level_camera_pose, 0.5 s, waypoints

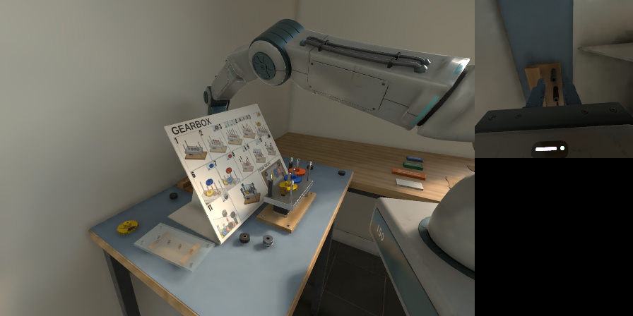R -74 306 777, -1 100 0, 83 0 -56, 31. Base. Camera 1231, -1 37 93, 100 1 0
R481577444499600500583500444031 B500500500

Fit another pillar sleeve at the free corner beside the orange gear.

R481581444
